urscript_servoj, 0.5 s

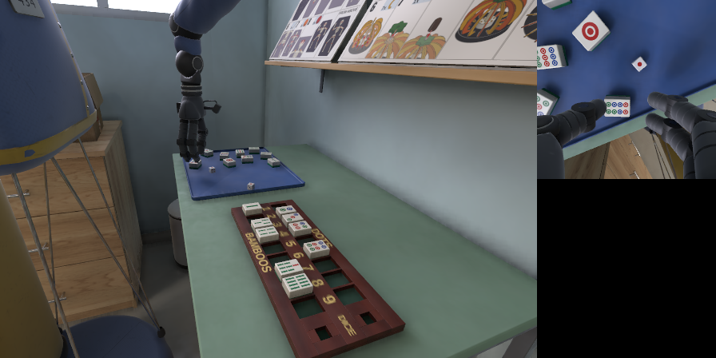R joints 102 -8 -110 121 -66 -1 -29, 409 209 863, 0 -1 -100, -40 -92 1, 51, tips 0 -37 177, 15 36 178, -15 36 178. Torso joints 690. Camera 406 -655 1141, 25 88 -40, 96 -26 3
servoj([1.7808, -0.1449, -1.9128, 2.1176, -1.1563, -0.0091, -0.5043])
rq_move(170)
set_thumb([0.000, -0.037, 0.177])
set_index([0.015, 0.036, 0.178])
set_middle([-0.015, 0.036, 0.178])
set_torso([0.690])

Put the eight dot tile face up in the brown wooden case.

servoj([1.7640, -0.1766, -1.9185, 2.0928, -1.1494, -0.0236, -0.5296])
rq_move(169)
set_thumb([0.000, -0.038, 0.176])
